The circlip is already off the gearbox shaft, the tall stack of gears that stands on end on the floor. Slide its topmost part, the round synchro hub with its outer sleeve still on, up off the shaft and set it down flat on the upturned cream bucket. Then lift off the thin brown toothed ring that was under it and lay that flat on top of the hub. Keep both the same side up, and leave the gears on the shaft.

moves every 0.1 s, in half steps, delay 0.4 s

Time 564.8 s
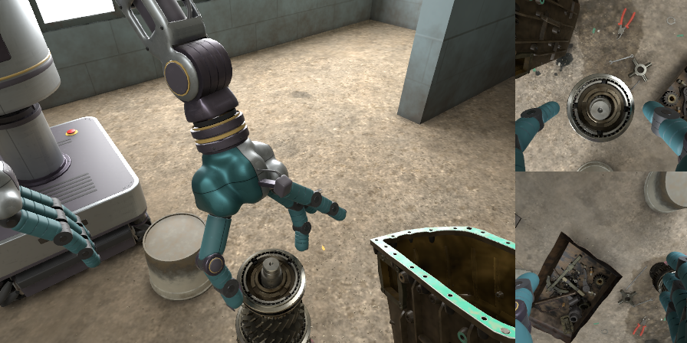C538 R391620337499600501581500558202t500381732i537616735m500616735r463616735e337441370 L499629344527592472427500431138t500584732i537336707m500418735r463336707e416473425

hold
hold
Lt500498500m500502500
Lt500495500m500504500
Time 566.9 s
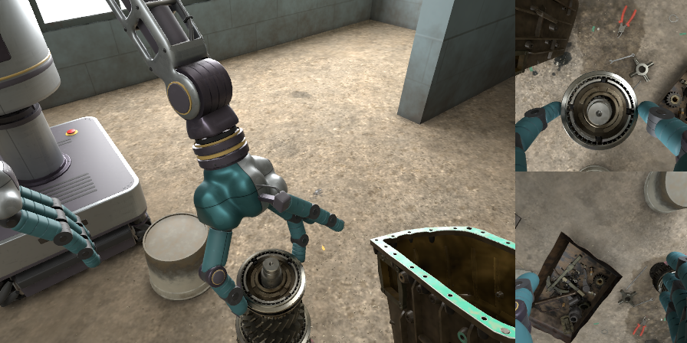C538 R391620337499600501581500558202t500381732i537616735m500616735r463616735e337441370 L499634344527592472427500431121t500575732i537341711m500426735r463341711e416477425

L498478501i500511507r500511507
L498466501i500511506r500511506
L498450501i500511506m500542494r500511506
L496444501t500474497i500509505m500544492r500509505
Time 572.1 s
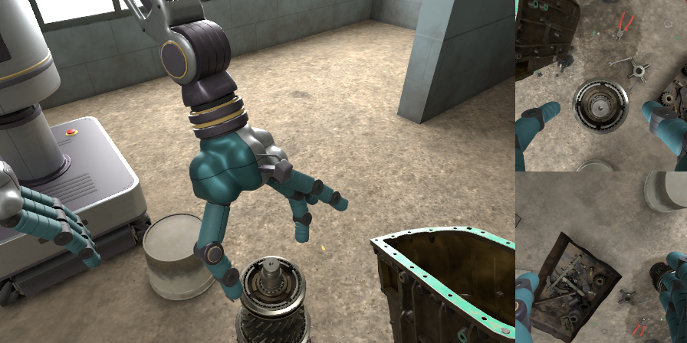C538 R391620337499600501581500558202t500381732i537616735m500616735r463616735e337441370 L499621344527592472427500431138t500584732i537336707m500418735r463336707e416463424

L498502501
hold
L497500502
hold
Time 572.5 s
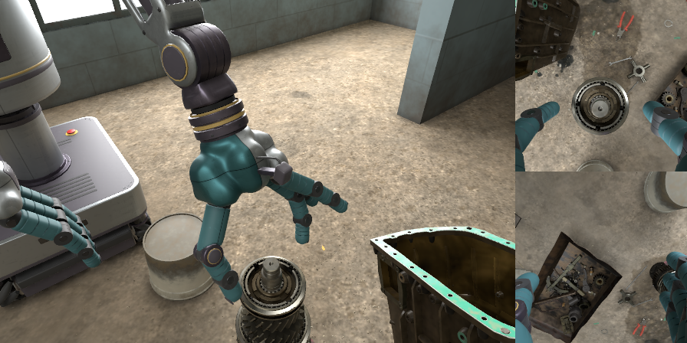C538 R391620337499600501581500558202t500381732i537616735m500616735r463616735e337441370 L500622344527592472427500431139t500585732i537336707m500418735r463336707e416464424

hold
hold
hold
L498496501
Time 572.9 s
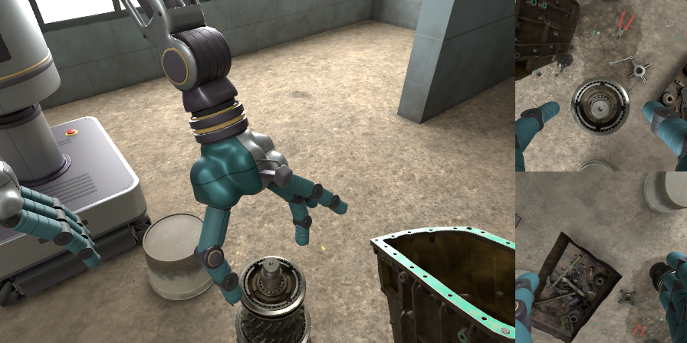C538 R391620337499600501581500558202t500381732i537616735m500616735r463616735e337441370 L499623344527592472427500431139t500585732i537336707m500418735r463336707e416465424

L498502501
L499514503
L499532503
L501550502
L498556501
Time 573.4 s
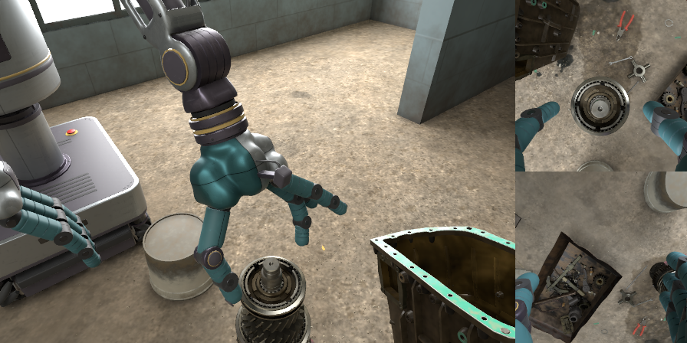C538 R391620337499600501581500558202t500381732i537616735m500616735r463616735e337441370 L499623344527592472427500431139t500585732i537336707m500418735r463336707e416465424

L497548502
L498532501
L498522501
L498514501
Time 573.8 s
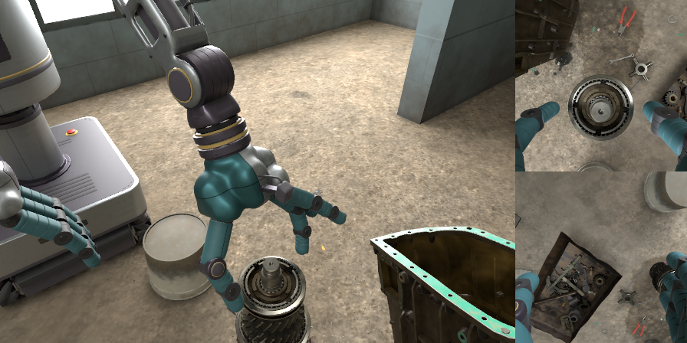C538 R391620337499600501581500558202t500381732i537616735m500616735r463616735e337441370 L500633345526593473427500431139t500585732i537336707m500418735r463336707e416477425

hold
hold
hold
hold
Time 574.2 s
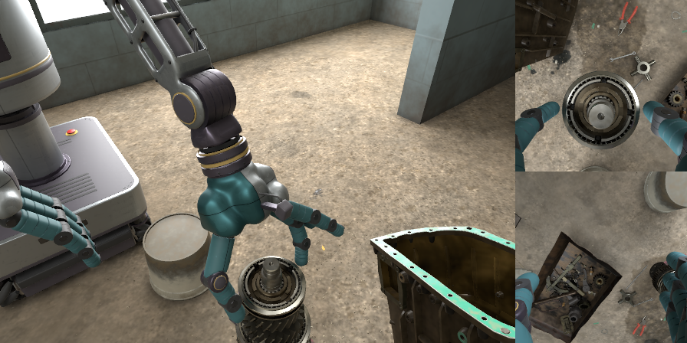C538 R391620337499600501581500558202t500381732i537616735m500616735r463616735e337441370 L500639345526592472427500431139t500585732i537336707m500418735r463336707e415484427

Lt500493500m500505500
hold
Lm500505500
Lt500499500m500505500
Lm500505500
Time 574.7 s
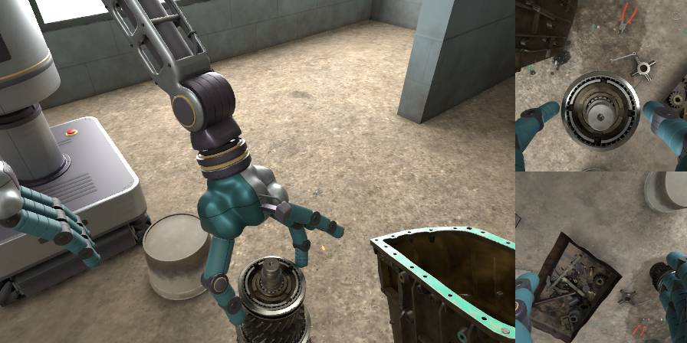C538 R391620337499600501581500558202t500381732i537616735m500616735r463616735e337441370 L500639344527592472427500431139t500585732i537336707m500418735r463336707e415484427

Lt500499500m500505500
Lt500497499m500499500
Lt500496500m500499500
Lt500496500
hold
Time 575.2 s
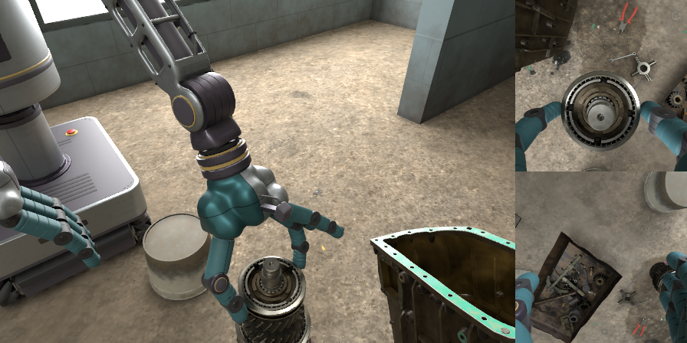C538 R391620337499600501581500558202t500381732i537616735m500616735r463616735e337441370 L500639345527592472427500431125t500579732i537336707m500425735r463336707e415484427

Li500501501m500508500r500501501
Lt500488500i500507506m500523499r500507506
Lt500478498i500510508m500538496r500510508
Lt500474498i500510508m500540495r500510508
Lt500472497i500510508m500541494r500510508
Li500510507r500510507
Li500511507m500542494r500511507
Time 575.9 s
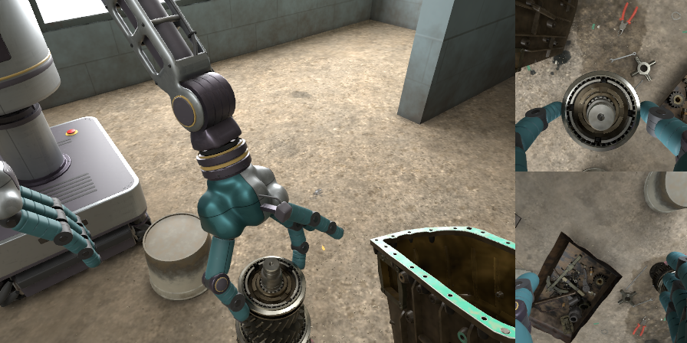C538 R391620337499600501581500558202t500381732i537616735m500616735r463616735e337441370 L500639345527592472427500431120t500575732i537342712m500427735r463342712e415484427

L499492503i500511507r500511507
L499490503i500511506r500511506
L498484504i500511506r500511506
L497478502i500511506r500511506
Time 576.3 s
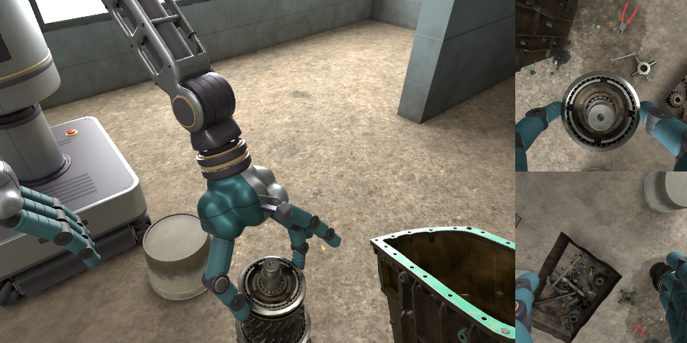C538 R391620337499600501581500558202t500381732i537616735m500616735r463616735e337441370 L500639345527592472427500431119t500574732i537355721m500427735r463355721e415484427

L497470502i500509505r500509505
L498464501i500507504r500507504
L498460501
L497462502
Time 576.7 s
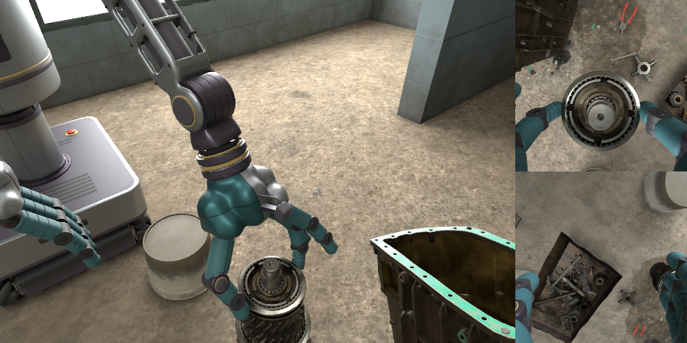C538 R391620336499600501581500558202t500381732i537616735m500616735r463616735e337441370 L500639345527592472427500431119t500575732i537368728m500427735r463368728e415483426

L497466502
L497472502
hold
hold
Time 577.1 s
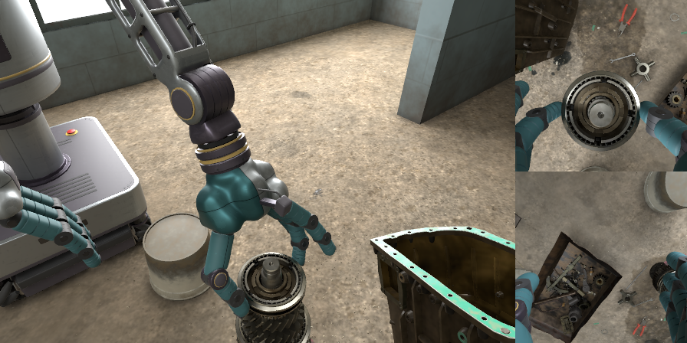C538 R391620337499600501581500558202t500381732i537616735m500616735r463616735e337441370 L500635345527592472427500431119t500575732i537375732m500427735r463375732e416478426

hold
hold
L497478499
L499474498
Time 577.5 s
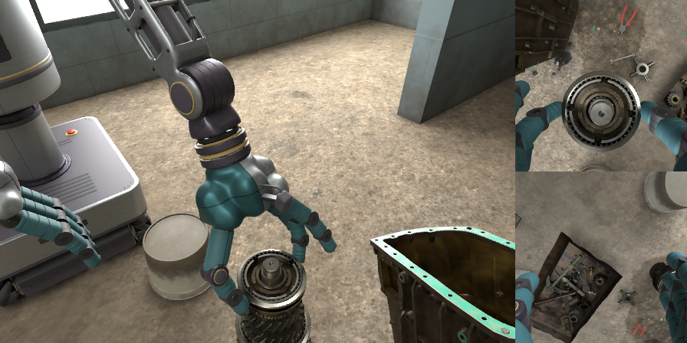C538 R391620337499600501581500558202t500381732i537616735m500616735r463616735e337441370 L500634345527592472427500431119t500575732i537375732m500428735r463375732e416477425

L499470498
L501466497
L501460497
L501452497
L499444498499500498500
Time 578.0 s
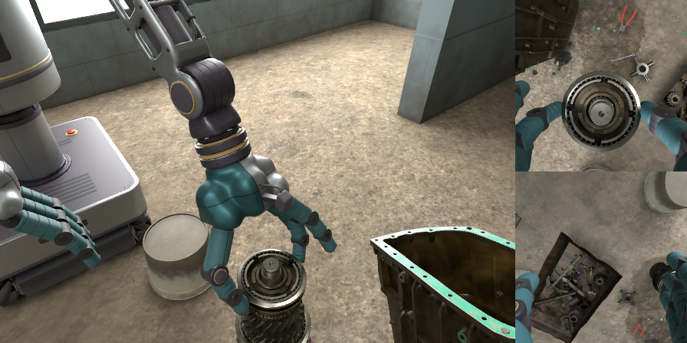C538 R391620337499600501581500558202t500381732i537616735m500616735r463616735e337441370 L500633345527592472427500431119t500575732i537375732m500428735r463375732e416476425

L498434501
L497432502
L498434501
L498444501
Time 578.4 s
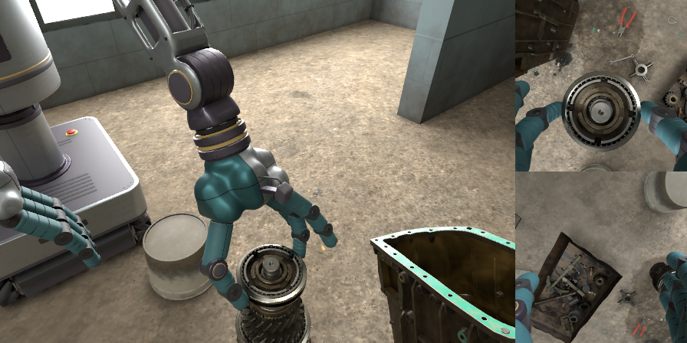C538 R391620337499600501581500558202t500381732i537616735m500616735r463616735e337441370 L500628344527592471427500431119t500575732i537375732m500428735r463375732e416469425

L499448503
L498456501
L500462500
L497476499
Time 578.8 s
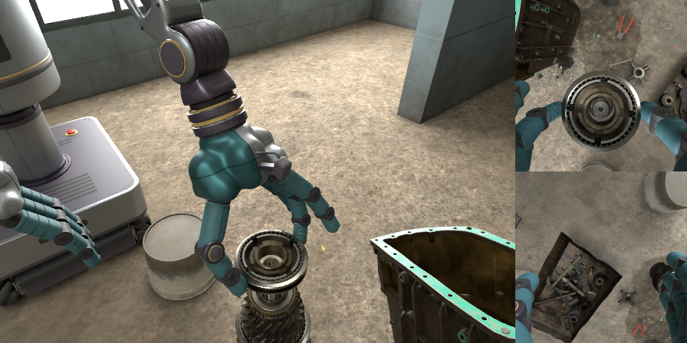C538 R391620337499600501581500558202t500381732i537616735m500616735r463616735e337441370 L500617344528592471427500431119t500575732i537375732m500428735r463375732e416458424

hold
hold
hold
hold
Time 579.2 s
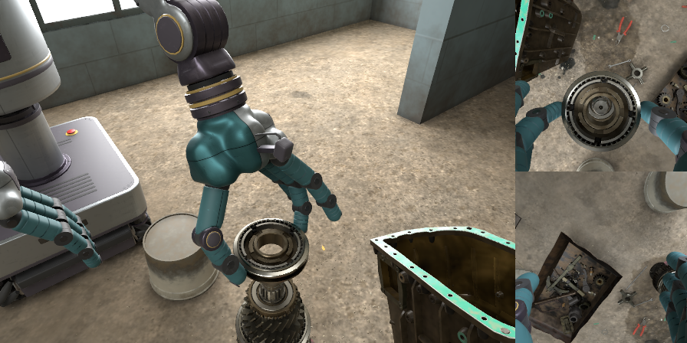C538 R391620337499600501581500558202t500381732i537616735m500616735r463616735e337441370 L500611344527592471427500431119t500575732i537375732m500428735r463375732e416453424

hold
L497486502
hold
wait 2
L489486512
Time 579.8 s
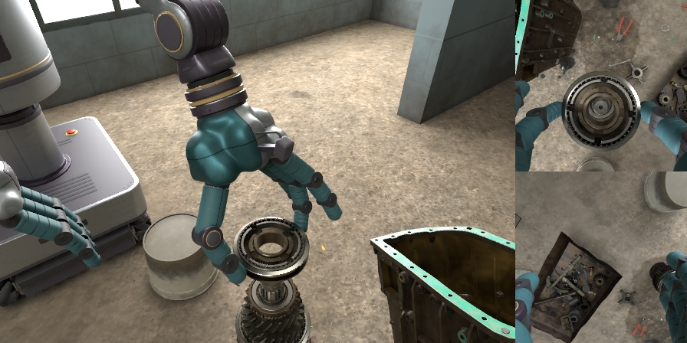C538 R391620337499600501581500558202t500381732i537616735m500616735r463616735e337441370 L500611344527592472427500431119t500575732i537375732m500428735r463375732e416453424

L480486523
L464486539
L453488551
L438490569
L431490581
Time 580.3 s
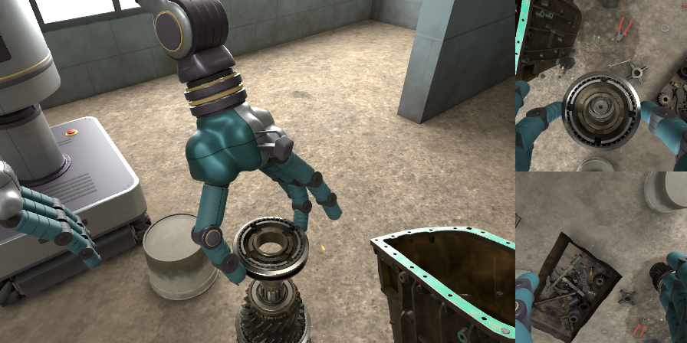C538 R391620337499600501581500558202t500381732i537616735m500616735r463616735e337441370 L499611346527592472427500431119t500575732i537375732m500428735r463375732e416450424

L423492589
L422498592
L422510592
L425522589
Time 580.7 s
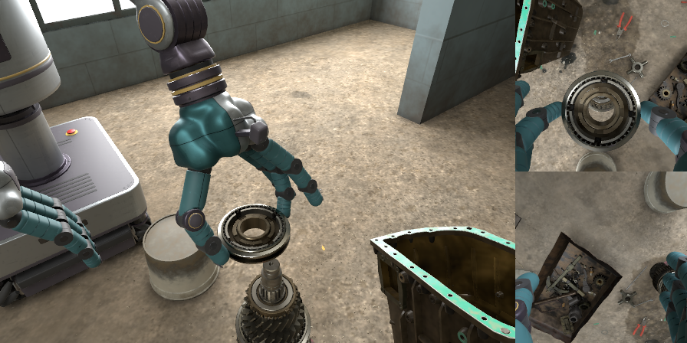C538 R391620337499600501581500558202t500381732i537616735m500616735r463616735e337441370 L489611357529591471427501431119t500575732i537375732m500428735r463375732e418437428

L426534587
L429542584
L430552582e530542519
L432558578e527550515
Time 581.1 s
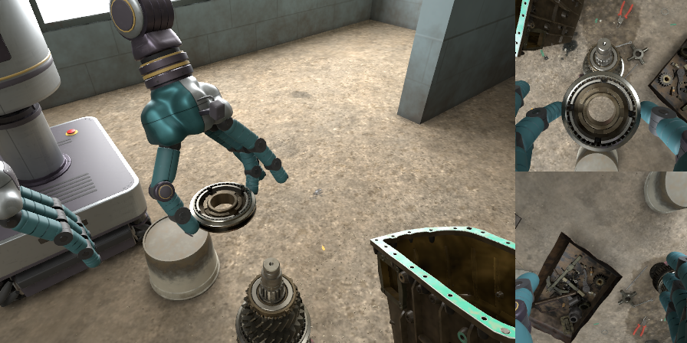C538 R391620337499600501581500558202t500381732i537616735m500616735r463616735e337441370 L474613374529591470427501431119t500575732i537375732m500428735r463375732e423430436

L434562574e526560514
L437564572e526568514
L439566573e523574513
L437566572
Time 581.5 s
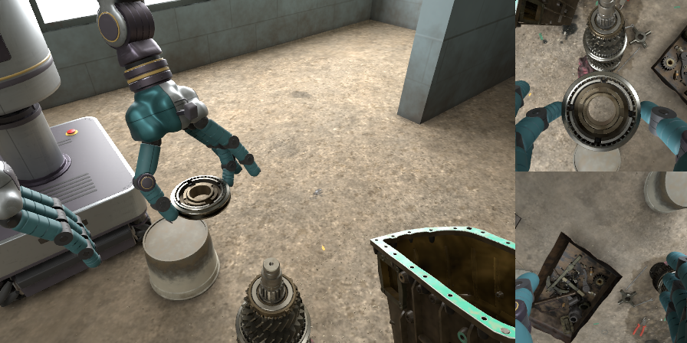C538 R391620337499600501581500558202t500381732i537616735m500616735r463616735e337441370 L460623391529591471427501431119t500575732i537375732m500428735r463375732e429436441

L439566570
L439564570
L439566570
L438568569
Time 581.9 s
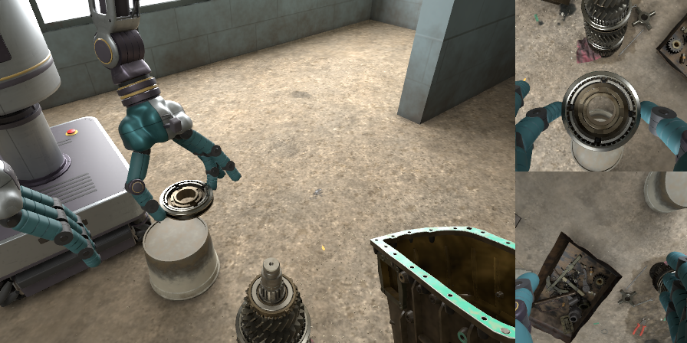C538 R391620337499600501581500558202t500381732i537616735m500616735r463616735e337441370 L448639405528591471428501431119t500575732i537375732m500428735r463375732e434451443

L443574565e501598516
L447578560501500502500e496598515
L454582553e491602518
L463584545e486600519
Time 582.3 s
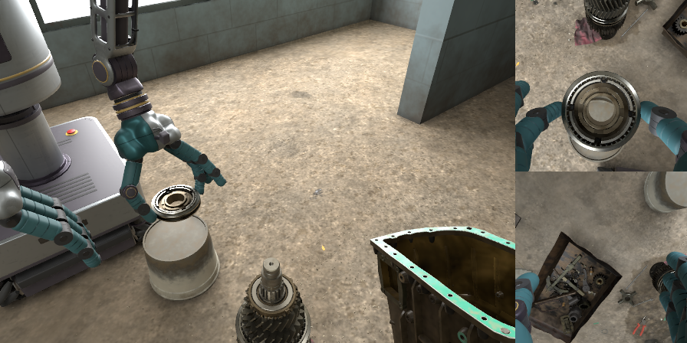C538 R391620337499600501581500558202t500381732i537616735m500616735r463616735e337441370 L436654419528592471427501431119t500575732i537375732m500428735r463375732e438469447

L472576534e485586517
L481562522e485570513
L492542513e486548507
L493524505
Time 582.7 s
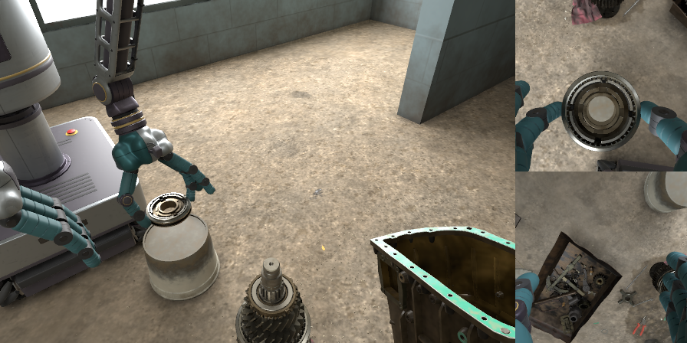C538 R391620337499600501581500558202t500381732i537616735m500616735r463616735e337441370 L426673430528592471427500431119t500575732i537375732m500428735r463375732e436490451

L498506501
hold
hold
hold
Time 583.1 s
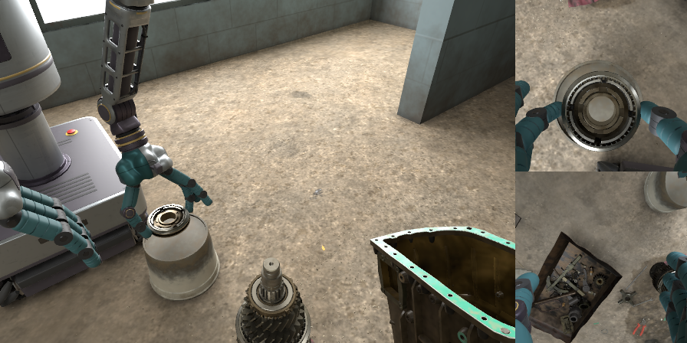C538 R391620337499600501581500558202t500381732i537616735m500616735r463616735e337441370 L423687434527592471427500431119t500575732i537375732m500428735r463375732e433502454

hold
L504498502
L507508503
L509520503
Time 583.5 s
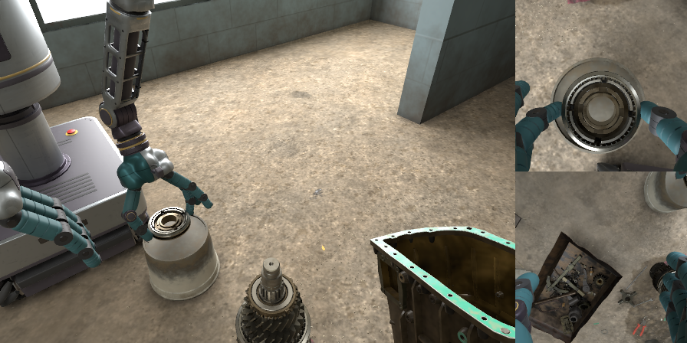C538 R391620337499600501581500558202t500381732i537616735m500616735r463616735e337441370 L423688434527592472427500431119t500575732i537375732m500428735r463375732e433502454

L505526504
L505520504500500500500
L499510503
L498502501
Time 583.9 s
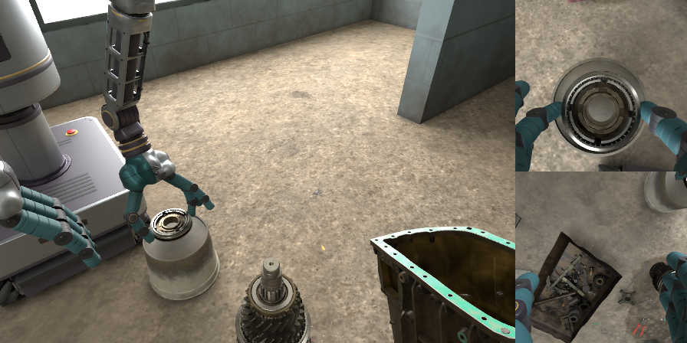C538 R391620337499600501581500558202t500381732i537616735m500616735r463616735e337441370 L424692435527592472427500431119t500575732i537375732m500428735r463375732e432505455

L498502501
hold
hold
hold
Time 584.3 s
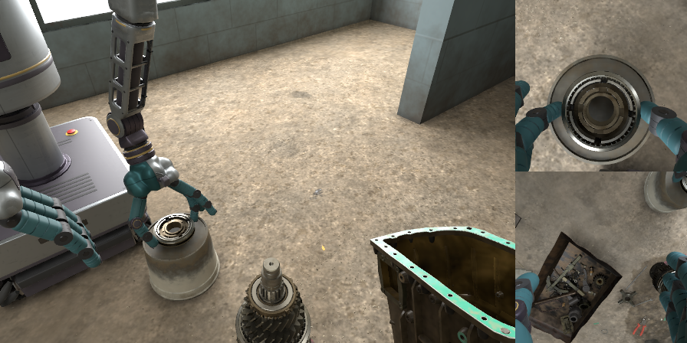C538 R391620337499600501581500558202t500381732i537616735m500616735r463616735e337441370 L425697435526592472427500431119t500575732i537375732m500428735r463375732e431509457

hold
hold
L499492498
hold
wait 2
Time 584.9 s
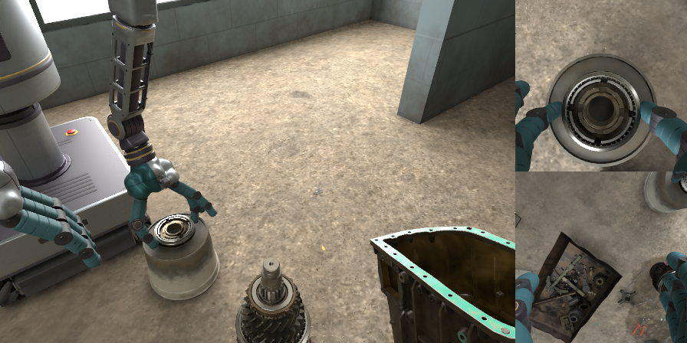C538 R391620337499600501581500558202t500381732i537616735m500616735r463616735e337441370 L425698435527592472427500431119t500575732i537375732m500428735r463375732e431510457

L498494501
L498498501
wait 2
L499500498500500500500t500479499m500532497
L499496498t500493500m500511500
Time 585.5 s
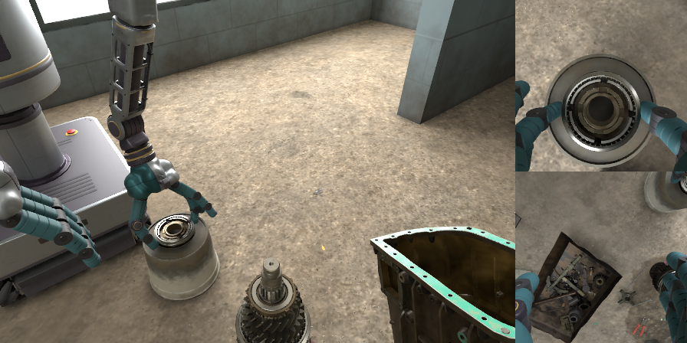C538 R391620337499600501581500558202t500381732i537616735m500616735r463616735e337441370 L425698435527592472427500431119t500575732i537375732m500428735r463375732e431511457

Lt500501500m500499500
Lt500501500
Lt500501500m500499500
hold
Lt500518500i500463477m500501500r500464477
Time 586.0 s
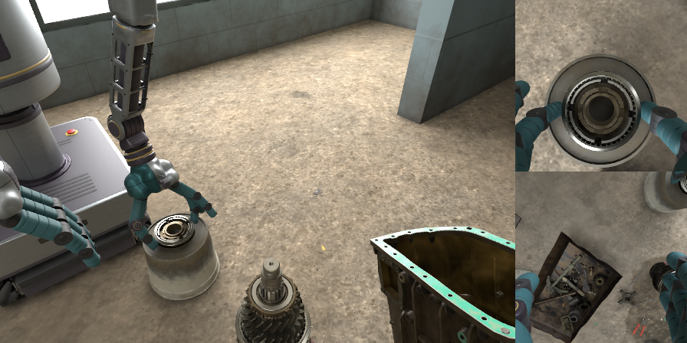C538 R391620337499600501581500558202t500381732i537616735m500616735r463616735e337441370 L425698434526592472427500431121t500576732i537375732m500427735r463375732e431510457

L498494501t500514501i500464477m500507500
L498482501t500506501i500482488m500514500r500481488
L500470500t500492501i500501500m500522499r500508505
L499454498t500487501i500505503m500524498r500510508e510464486
L498442497t500497498i500482484m500482499r500488490e511452480
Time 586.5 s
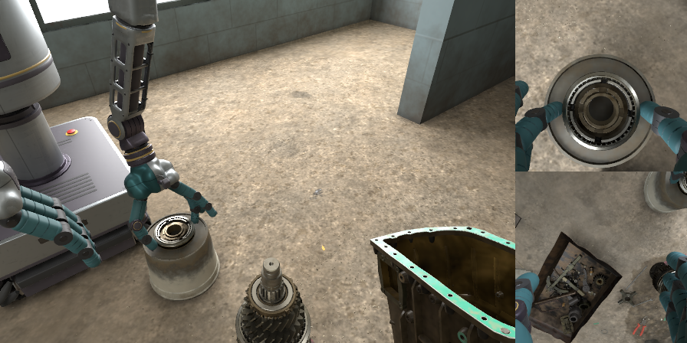C538 R391620337499600501581500558202t500381732i537616735m500616735r463616735e337441370 L425698434526592472427500431132t500585733i537354721m500425735r463356722e431510457

L503422493t500502498i500478482m500471500e517432479
L511404488m500475500e523410480
L519394475i500490491m500493499e521396478
L527394465i500499499e516392477
